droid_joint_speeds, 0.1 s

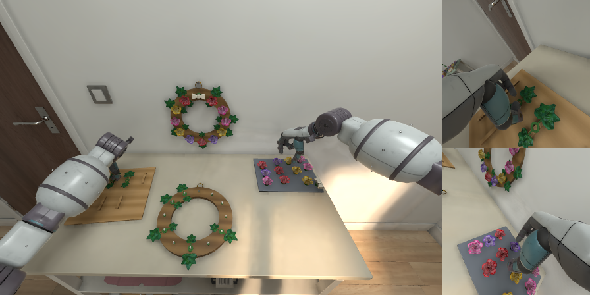R joints 82 53 -65 89 72 -54 2, 821 -296 138, 1 1 -100, 87 50 1, 34, tips 21 20 153, 22 95 154, 8 54 93. L joints 57 39 -29 82 10 -101 88, 772 510 32, -2 0 -100, -20 -98 0, 7, tips 24 -39 133, 26 -78 136, 9 -54 92. Torso joints 492. Base. Head 0 38. Camera 195 0 670, 79 0 -62, 0 -100 0

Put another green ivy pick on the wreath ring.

[0.00, 0.00, 0.00, 0.00, 0.00, 0.00, 0.00, 0.72, 0.000, 0.000, 0.000, 0.000, 0.000, 0.000, 0.000, 0.000, 0.000, -0.04, -0.02, -0.01, -0.03, -0.02, 0.06, 0.03, 0.95, 0.000, 0.000, 0.000, 0.000, 0.000, 0.000, 0.000, 0.000, 0.000, 0.000, 0.000, 0.000, 0.00, 0.00, 0.00]
